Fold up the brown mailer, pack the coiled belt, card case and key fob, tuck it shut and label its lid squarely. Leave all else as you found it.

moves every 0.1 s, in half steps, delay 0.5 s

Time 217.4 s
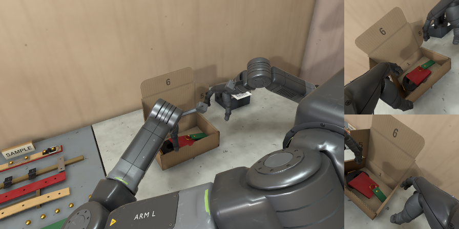C536 R529629441480598499438488578083t515498624i524596626m506596625r490541566l479540560e621622426 L486631410505599513525511404085t515503624i524403625m507404625r490460566l479461560e456598307

R480486553496500503500 L497570526483500498500
R492494519 L496580512480500496500e519510528
L500554500486500497500
hold
Lt500499501
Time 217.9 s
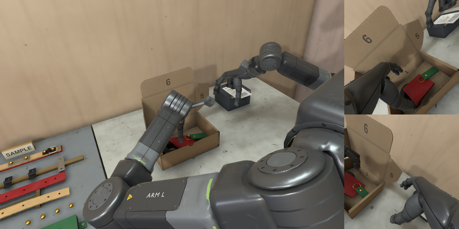C536 R537625458475596491438491578084t515497624i524596626m506597625r490540566l479540560e635615429 L489635424498599511525511404085t515503624i524403625m507404625r490460566l479461560e461601323

hold
hold
R499498497 Lt500498500
hold
R498496495
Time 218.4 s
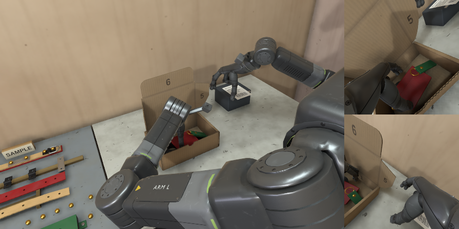C536 R535624463474596490438492578084t515497624i524596626m506597625r490540566l479540560e632614431 L489648426500600500525499403086t515504624i524403625m507404625r490460566l479461560e465603329

R497498494
hold
R499498497
hold
hold
